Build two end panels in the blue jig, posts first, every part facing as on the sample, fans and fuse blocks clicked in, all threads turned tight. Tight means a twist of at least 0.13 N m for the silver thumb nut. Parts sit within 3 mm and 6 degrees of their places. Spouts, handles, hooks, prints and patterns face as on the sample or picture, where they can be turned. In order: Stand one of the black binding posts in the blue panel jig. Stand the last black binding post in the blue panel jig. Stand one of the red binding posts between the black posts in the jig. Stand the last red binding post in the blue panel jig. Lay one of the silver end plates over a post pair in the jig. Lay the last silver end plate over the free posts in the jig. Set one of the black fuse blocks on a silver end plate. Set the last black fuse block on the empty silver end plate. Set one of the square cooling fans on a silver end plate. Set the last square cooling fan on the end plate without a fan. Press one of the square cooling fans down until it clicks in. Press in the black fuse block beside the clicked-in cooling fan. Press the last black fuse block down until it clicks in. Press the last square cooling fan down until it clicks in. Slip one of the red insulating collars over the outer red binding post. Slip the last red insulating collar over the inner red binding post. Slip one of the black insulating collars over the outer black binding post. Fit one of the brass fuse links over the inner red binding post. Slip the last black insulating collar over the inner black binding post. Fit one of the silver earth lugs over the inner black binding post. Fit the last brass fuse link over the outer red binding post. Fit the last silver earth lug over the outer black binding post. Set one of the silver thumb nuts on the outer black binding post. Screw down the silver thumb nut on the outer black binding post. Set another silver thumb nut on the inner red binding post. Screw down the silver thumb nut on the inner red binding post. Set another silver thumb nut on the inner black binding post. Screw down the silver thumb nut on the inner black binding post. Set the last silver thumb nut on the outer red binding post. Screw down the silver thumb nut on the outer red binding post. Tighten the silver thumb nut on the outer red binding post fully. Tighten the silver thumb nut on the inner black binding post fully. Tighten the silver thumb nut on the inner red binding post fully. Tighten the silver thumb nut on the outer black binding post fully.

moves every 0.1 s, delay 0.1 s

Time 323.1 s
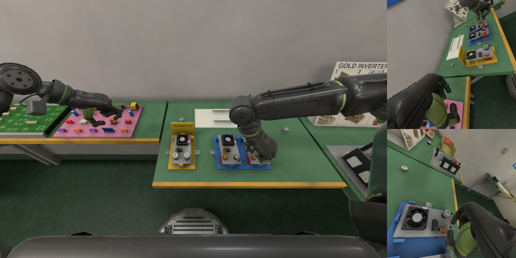C549 R558607311500600501589500455007t517531607i518561608m507545562r490543556l478542551e599533299 L423586332500600500417500444015t517474606i517432608m506456574r490460566l479461560e367552257 E500550

R501505499
hold
hold
R500500500500525501500
R499500500500549501500e508507496
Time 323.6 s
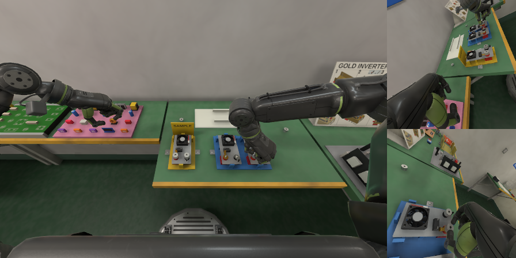C549 R558609311500600501589500455007t517531607i518561608m507545562r490543556l478542551e599534300 L423586332500600500417500444015t517474606i517432608m506456574r490460566l479461560e367552257 E500550

R500500500500559500500
R500500500500560500500e518506487
R500500500501560501500
R501500501501560501500e528506475
R501500501500560501500
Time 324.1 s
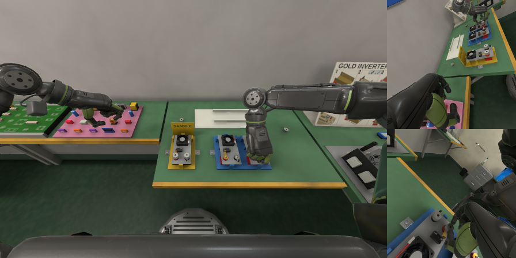C549 R557609311500600501508501400007t517531607i518561608m507545562r490543556l478542551e607538294 L423586332500600500417500444015t517474606i517432608m506456574r490460566l479461560e367552257 E500550

R501500501500559500500e531504464
R502500500500559500500
R502500500501560500500
R502500500501560500500e528507449
R502500499501558501500
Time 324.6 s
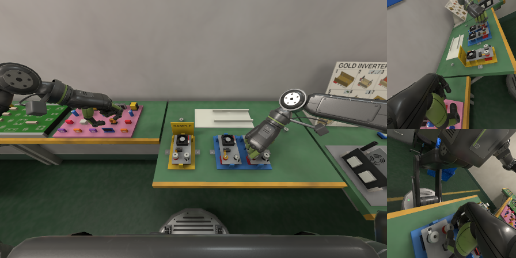C549 R558609312501600501414501450007t517531607i518561608m507545562r490543556l478542551e623541274 L423586332500600500417500444015t517474606i517432608m506456574r490460566l479461560e367552257 E500550

R502500499501552501500
R502500499501546500500
R501500499501542500500t502505496i501494498
R501499498501539500500
R501500498500538500500
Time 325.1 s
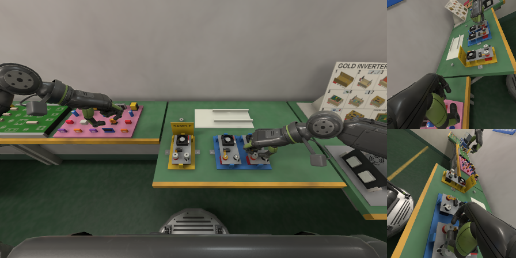C549 R558609313500600501408500540007t517531607i518561608m507545562r490543556l478542551e631547251 L423586332500600500417500444015t517474606i517432608m506456574r490460566l479461560e367552257 E500550

R501500499500535500500
R500499499500522500500
R500499499500508500500
hold
hold
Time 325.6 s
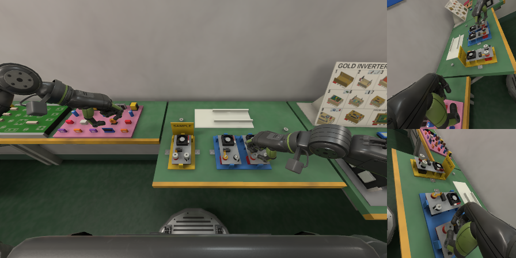C549 R559609313500600501437499578007t518531607i518561608m507545562r490543556l478542551e632549246 L423586332500600500417500444015t517474606i517432608m506456574r490460566l479461560e367552257 E500550

R500500499500498500500t501504498i501495498
R500500499500495500500t500501499i500498499
R500500499500483499500t500499500i500501500
R499500500500470499500t500496500i500503500
R499500500500463500500t500495501i500504500
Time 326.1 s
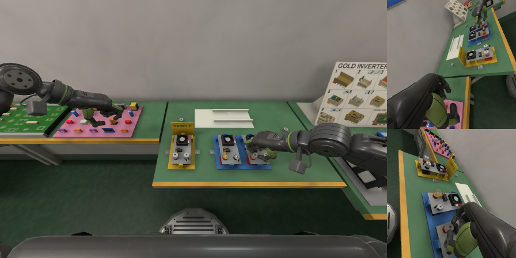C549 R559609313500600501429499570007t518531607i518561608m507545562r490543556l478542551e632549246 L423586332500600500417500444015t517474606i517432608m506456574r490460566l479461560e367552257 E500550

R500499500500460500500t500497500
R499499500500457500500i499503500m500499505r500498503l500500502e494497529
R498499500500453500500t499501499m500499506r500498506l501498505
R498500499500447500500m500500506r500499505l501497506
R498499499500442500500m499500506r500500503l500498503
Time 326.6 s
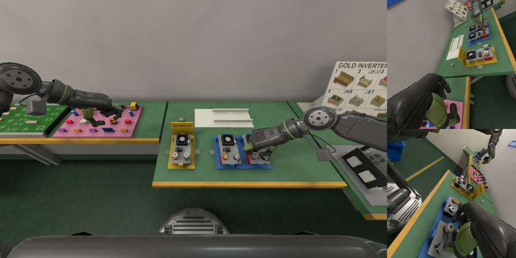C549 R558609312501600501400501492013t518528606i517566608m507544567r490541560l478541554e627546264 L423585332500600500417500444015t517474606i517432608m506456574r490460566l479461560e367552257 E500550

R499499499500440500500m499500505r500500502l500500502e474494552
R499499498500440500500m500499505r500500502l500500502
R499499498500440500500m500500502r500500502e469494544
R500500497500440500500m500500502r500500502e468492539
R501499498500441499500r500500502l501500501e469489533
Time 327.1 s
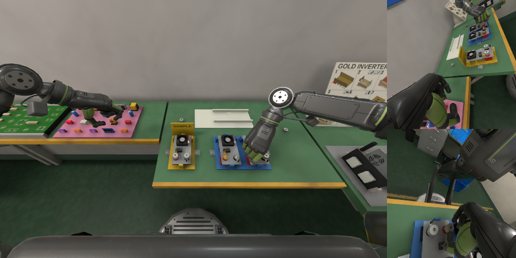C549 R557610312499600501453501412012t517528606i517567608m506544573r490541563l478540558e616544284 L423586332500600500417499444015t517474606i517432608m506456574r490460566l479461560e367552257 E500550

R501499498500441499500r500500502
R502499498500441499500e476493521
R502500498500440500500l500499501
R502499498500441500500e484489511
R502499498500449500500e489487506
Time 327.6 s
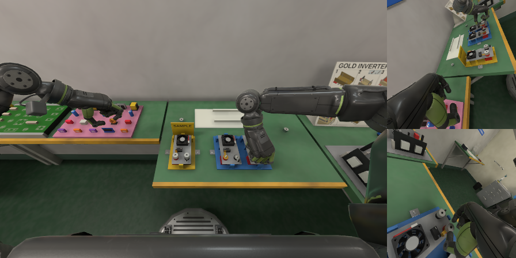C549 R558609311500600501558501418012t517528606i517567608m506544574r490541565l479539559e603540298 L423586332500600500417500444015t517474606i517432608m506456574r490460566l479461560e367552257 E500550

R501499499500470500500
R501500499
hold
hold
hold
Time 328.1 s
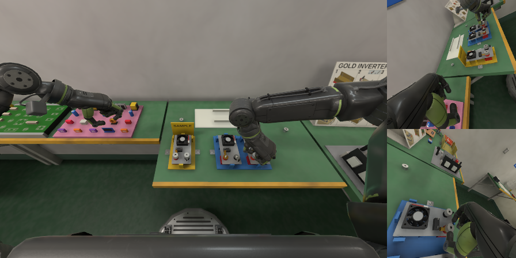C549 R558609311500600501589501455012t517528606i517567608m506544574r490541566l478539560e600537299 L423586332500600500417500444015t517474606i517432608m506456574r490460566l479461560e367552257 E500550

R500499499501501500500t500502500i500497500
R500500499501502500500t501505500i501495500
R501500499500502500500i501495500
R501500499500506500500t500503500i501495500
R501499499500525500500t500497500i500499499
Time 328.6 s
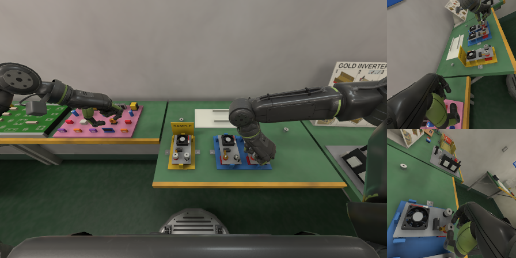C549 R558609311500600501588501453007t518531606i518563608m506544574r490541566l478539560e600537300 L423586332500600500417500444015t517474606i517432608m506456574r490460566l479461560e367552257 E500550

R500500499500547501500t500500499i500497498m500500499l501500499e507503495
R500500500500558501500t501504498i501495497m500500497r500500497l501500497
R500499501500559500500t500504498
R500499500500559500500t500503499m500500497r500500497e523507481
R500499500500558500500t500504498i500495498m500500497r500500497l500500498
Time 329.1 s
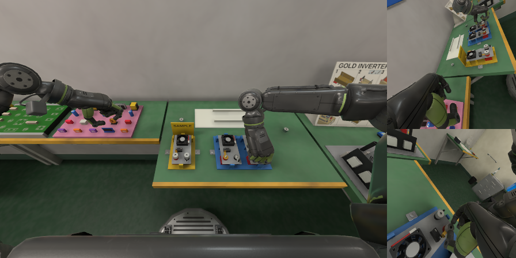C549 R557609311500600501527501404006t518531606i519561607m506544572r490541563l479539557e605540295 L423586332500600500417500444015t517474606i517432608m506456574r490460566l479461560e367552257 E500550

R501499500501559501500t500505498i500494498m500500497l500500498e530504468
R501499500501559501500t501505498i501493498m500500497r500500497l501501498
R501499500500559500500t501506498i502492497m500500497r500500497l501501498
R502500500500559500500e528505455
R502500500500559500500t501506497i501493496m500500497r500501497l500500498
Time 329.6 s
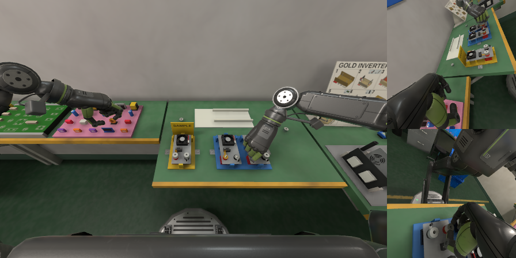C549 R557609312500600501427501432006t518531607i518561608m506544567r490541560l479540554e620543278 L423585332500600500417500444015t517474606i517432608m506456574r490460566l479461560e367552257 E500550

R502500500500558501500
R502500499501553501500
R502500499501547500500m500501498r499501499l500501499
R501500499500543500500
R501500499500540500500
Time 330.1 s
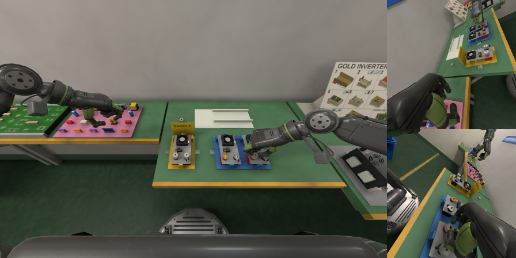C549 R558610313500600501404500526006t518531607i518561608m506544564r490541557l479540552e631547254 L423586332500600500417500444015t517474606i517432608m506456574r490460566l479461560e367552257 E500550

R501500499500538500500r500501499l500501499
R501500499500534500500
R501499499500521500500
hold
hold
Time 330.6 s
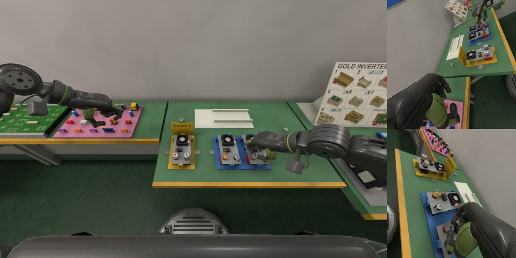C549 R559610312500600501437499578007t518531607i518561608m506545563r490543556l478541551e632550246 L423586332500600500417500444015t517474606i517432608m506456574r490460566l479461560e367552257 E500550

Ri501493497
R500500500500499500500t500503499i500497499
R500500500500495500500t500499500i500501500
R500500500500483500500t500497500i500502500
R500500500500470500500t500495500i500504500
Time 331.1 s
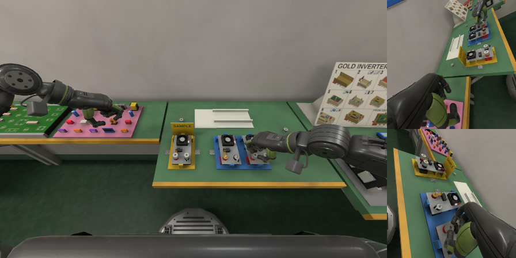C549 R559610312500600501435500576007t518531607i518561608m506545563r490543556l478541551e632550246 L423586332500600500417500444015t517474606i517432608m506456574r490460566l479461560e367552257 E500550

R499499500500464500500t500497500
R499499500500460500500
R499499500500456500500i500502500m500499505r500500503l500500503
R499499500500452501500m500498507r500499504l500499503
R498499499500447501500m500498508r500498507l501498506
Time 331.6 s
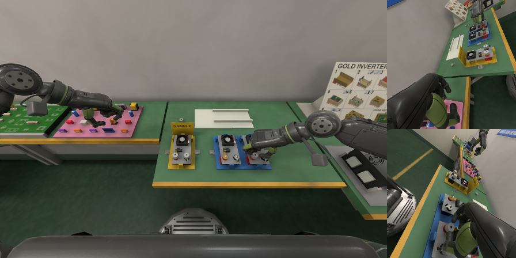C549 R558610313501600501402501519012t518527607i518565608m506544564r490543556l478541551e630548255 L423586332500600500417500444015t517474606i517432608m506456574r490460566l479461560e367552257 E500550

R498499499500442500500i499500500m500500506r500499504l500499504
R498499499500441500500m500501504r500500504l500500503e474495552
R499500498500441500500r500500502l500500502
R500499498500440500500r500500502e470494543
R500499498500440500500m500500501r500500502e468490539 Le501499499
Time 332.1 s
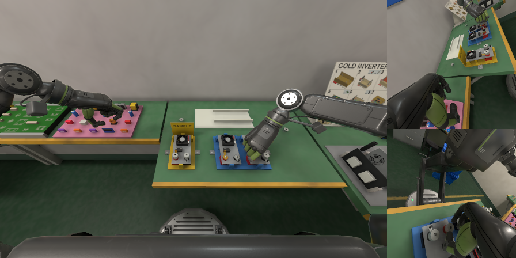C549 R557610312500600501434501425013t518527607i517566608m506544573r490541564l478540557e620546280 L423586332500600500417499444015t517474606i517432608m506456574r490460566l479461560e367552257 E500550

R500499498501440499500r500500502l501500501
R501499497501440499500r500499501e471492528
R502501497500441499500r500499501
R502500498500441500500l500499501e480493516
R502499498500441500500e481486512
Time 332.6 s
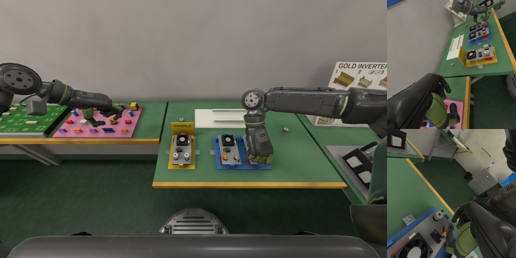C549 R558610311500600501538501408013t518527607i517566608m506543574r490540566l479540559e605542296 L423586332500600500417500444015t517474606i517432608m506456574r490460566l479461560e367551257 E500550

R502498499500449500500e484476507
R501499499500471500500
R501499499500490500500
hold
hold
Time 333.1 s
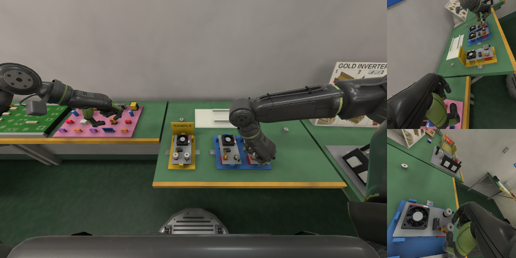C549 R558609311499600501589501455013t518527607i517566608m506543574r490540566l478539560e599535300 L423586332500600500417500444015t517474606i517432608m506456574r490460566l479461560e367551257 E500550

hold
R500500499500502500500t500503500i501497500
Rt500505500i501495500
R500500499501502500500i501495500
R501499499501506500500i500494500
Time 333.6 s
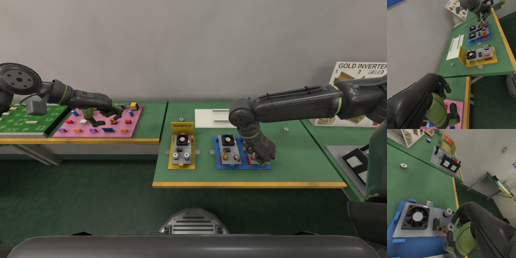C549 R558610311500600501589501454009t518530607i518564608m506543574r490540566l478539560e599535300 L423586332500600500417500444015t517474606i517432608m506456574r490460566l479461560e367551257 E500550

R501499499500526500500t500498499i500498499e503501498
R500500500500547501500t500501498i500497498m500500499r500500499l501501499
R500500500500557501500t500502498m500500497r500500497l501500497e514508491
R500500500500559501500t500504499i501496498l501500497
R500500500500559500500i501495498m500500497r500500497l500500497e522506482
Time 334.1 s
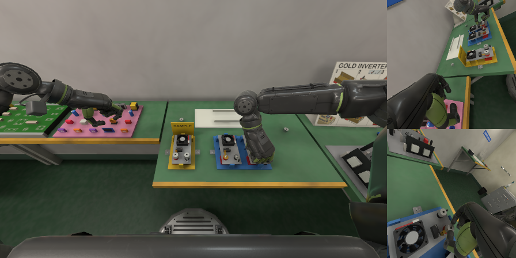C549 R557610311500600502548501412007t518531606i518561608m506543573r490540565l479539559e602537297 L423586332500600500417500444015t517474606i517432608m506456574r490460566l479461560e367551257 E500550

R500499500500559500500t500504499i501493498m500500497r500500497l500500497
R501499500500559501500t500505498i501493497m500500497r500500497e530505469
R501500501500559501500t500506497i501492496m500500497r500500497l501501498
R501500501500559500500m500500497r500500497l501501498e531506459
R502500500501559500500
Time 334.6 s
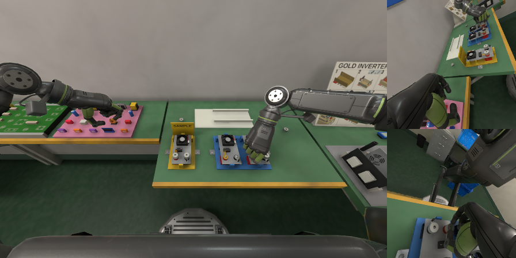C549 R557609312500600501443501418006t518531606i518561608m506544568r490540560l479539554e617540283 L423586332500600500417500444015t517474606i517432608m506456574r490460566l479461560e367551257 E500550

R502500500501559500500m500500497r500501498l500501498
R502500500500559500500e524508447
R502500499500553501500
R501500499501547501500m500501498r500501499l500501499
R501500499500543500500
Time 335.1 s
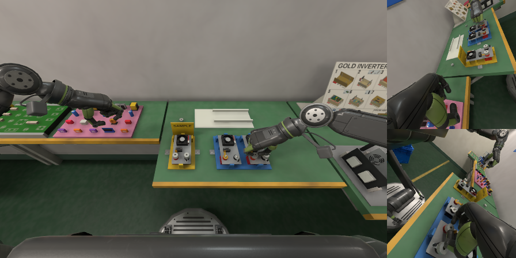C549 R558610313500600501401500510006t518531607i518561608m506544564r490541558l479541552e630545258 L423586332500600500417500444015t517474606i517432608m506456574r490460566l479461560e367551257 E500550

R501500499500540500500
R501500499500538500500r499501499
R501500499500534500500
R501499500500521501500
hold
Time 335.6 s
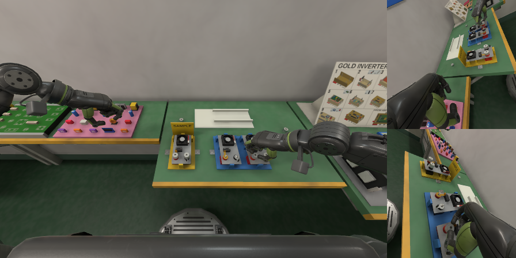C549 R559610312500600501432499574007t517531607i518561608m506545563r490542557l479542551e632549246 L423586332500600500417500444015t517474606i517432608m506456574r490460566l479461560e367551257 E500550

R500500500500501500500
hold
hold
R500499500500499500500t500504498i501494497r500501499
R501499500500495500500t500501499i500498499r500501500
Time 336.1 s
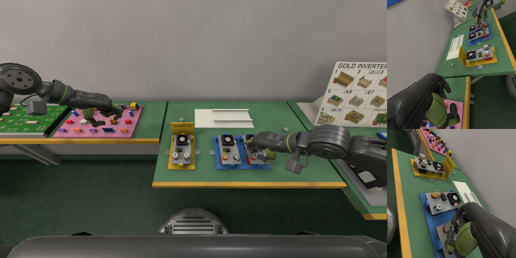C549 R559610312500600501437499578006t517531606i518561608m506545563r490542557l478542551e632549246 L423586332500600500417500444015t517474606i517432608m506456574r490460566l479461560e367551257 E500550

R500500500500482500500t500499500i500501500r500499500
R500500500500470500500t500496501i500504500r500499500
R499500500500464500500t499495500i499504500
R499499500501460500500t500497500
R499499500501456500500i500502500m500499505r500500503l500498504e494497529
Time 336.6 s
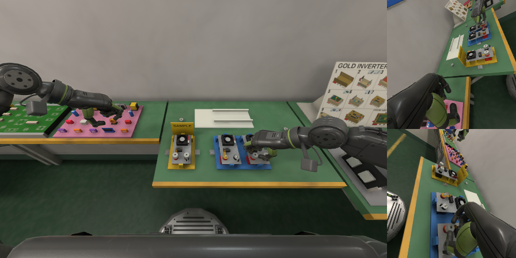C549 R558610312500600501413500549011t517528607i518564608m506545563r490542556l478542551e631548249 L423586332500600500417500444015t517474606i517432608m506456574r490460566l479461560e367551257 E500550

R499499500500453500500m500498507r500499504l500499503
R498500499500447500500m500499509r500499507l501498506
R498499499500442500500m500500506l501499504
R498499498500440500500m500501504r500500504l501499504
R499499498500440500500r500500502l500500502e472496548
